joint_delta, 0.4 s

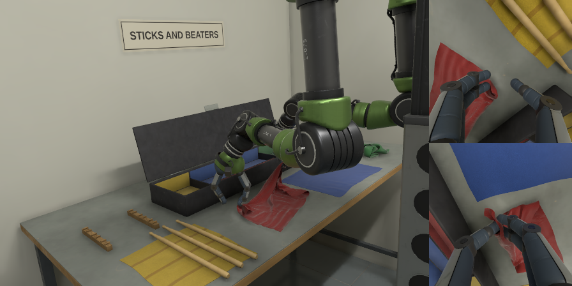R joints -9 -13 110 -14 -59 -158, 443 -187 897, 0 0 -100, -98 17 0, 0, tips 0 -7 145, 12 3 147, -12 2 146. L joints -25 -14 107 -36 -74 -116, 403 142 879, 0 0 -100, 81 58 0, 34, tips 0 26 145, 12 -25 146, -12 -25 147. Torso joints 750. Base. Camera -289 822 1295, 72 -65 -24, -68 -73 -8

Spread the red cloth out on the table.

Rt500529482i500476486m500477487 L476510495561581359501t500500500i500500500m500500500 B500500500
